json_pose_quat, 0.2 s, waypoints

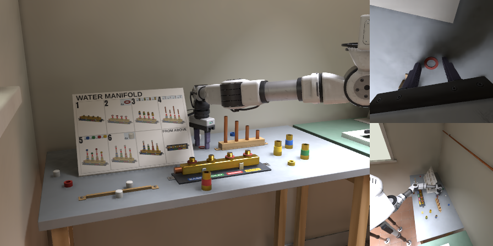R 885 -110 832, 0 -1 -100, 99 -14 0, 50. Base. Camera -32 1021 1292, 65 -72 -24, -75 -66 -2
{"arm": {"position": [0.885, -0.110, 0.832], "rotation": [0.004, 0.756, 0.654, -0.004], "gripper": 0.050}, "base": [0.000, 0.000, 0.000]}

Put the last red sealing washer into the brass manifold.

{"arm": {"position": [0.885, -0.110, 0.833], "rotation": [0.004, 0.757, 0.654, -0.004], "gripper": 0.004}}
